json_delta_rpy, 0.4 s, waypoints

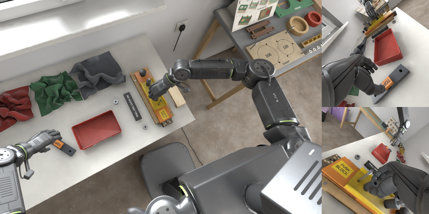R 464 39 91, 0 0 -100, -15 99 0, 17, tips 13 25 104, 18 54 105, 4 54 105, -10 49 102, -24 50 92. L 410 530 82, 0 0 -100, -52 85 0, 44, tips 13 -11 104, 18 -68 105, 3 -67 105, -10 -68 102, -23 -70 92. Base. Camera 244 231 866, 20 -23 -95, -36 -92 15

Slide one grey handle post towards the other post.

{"right": {"position": {"x": 0.1, "y": -1.0, "z": 0.3}, "grip": 0.27, "thumb": {"thumb_x": 0.2, "thumb_y": -2.6, "thumb_z": 0.1}, "index": {"index_x": 0.1, "index_y": 3.1, "index_z": 0.0}, "middle": {"middle_x": -0.1, "middle_y": 3.4, "middle_z": 0.0}, "ring": {"ring_x": 0.0, "ring_y": 3.6, "ring_z": 0.0}, "little": {"little_x": 0.0, "little_y": 3.6, "little_z": 0.0}}, "left": {"position": {"x": 0.1, "y": -0.1, "z": 0.0}, "grip": 0.55, "thumb": {"thumb_x": 0.2, "thumb_y": 0.7, "thumb_z": 0.0}, "index": {"index_x": 0.0, "index_y": 0.2, "index_z": 0.0}, "middle": {"middle_x": 0.0, "middle_y": -0.1, "middle_z": 0.0}, "ring": {"ring_x": 0.0, "ring_y": 0.1, "ring_z": 0.0}, "little": {"little_x": 0.0, "little_y": 0.3, "little_z": -0.1}}}
